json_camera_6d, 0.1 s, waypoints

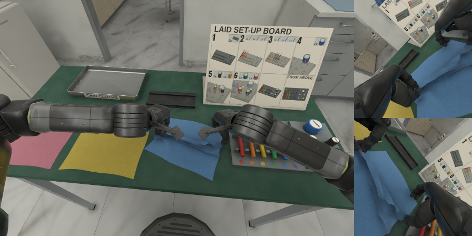R 152 58 576, 10 62 78, -16 -76 63, 50, tips 15 14 124, 24 79 125, 6 79 125, -10 40 66, -21 39 59. L -47 41 568, 1 57 82, -35 77 -53, 0, tips 17 -29 123, 22 -43 123, 6 -41 122, -10 -43 56, -22 -42 51. Base. Head 6 49. Camera 516, 0 -62 -78
{"right": {"position": [0.152, 0.058, 0.576], "rotation": [-0.981, 0.192, -0.024, -0.164, -0.762, 0.626], "gripper": 0.050, "thumb": [0.015, 0.014, 0.124], "index": [0.024, 0.079, 0.125], "middle": [0.006, 0.079, 0.125], "ring": [-0.010, 0.040, 0.066], "little": [-0.021, 0.039, 0.059]}, "left": {"position": [-0.047, 0.041, 0.568], "rotation": [0.936, 0.280, -0.212, -0.351, 0.769, -0.534], "gripper": 0.000, "thumb": [0.017, -0.029, 0.123], "index": [0.022, -0.043, 0.123], "middle": [0.006, -0.041, 0.122], "ring": [-0.010, -0.043, 0.056], "little": [-0.022, -0.042, 0.051]}, "base": [0.000, 0.000, 0.000], "head": [0.098, 0.850]}

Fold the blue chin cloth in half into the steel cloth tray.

{"right": {"position": [0.152, 0.060, 0.578], "rotation": [-0.981, 0.192, -0.024, -0.165, -0.763, 0.625], "gripper": 0.051, "thumb": [0.015, 0.013, 0.124], "index": [0.024, 0.079, 0.125], "middle": [0.006, 0.079, 0.125], "ring": [-0.010, 0.041, 0.066], "little": [-0.021, 0.039, 0.058]}, "left": {"position": [-0.047, 0.043, 0.570], "rotation": [0.936, 0.280, -0.213, -0.352, 0.770, -0.532], "gripper": 0.000, "thumb": [0.019, -0.061, 0.110], "index": [0.018, -0.031, 0.116], "middle": [0.004, -0.031, 0.115], "ring": [-0.011, -0.043, 0.056], "little": [-0.021, -0.042, 0.052]}, "base": [0.000, 0.000, 0.000], "head": [0.101, 0.849]}
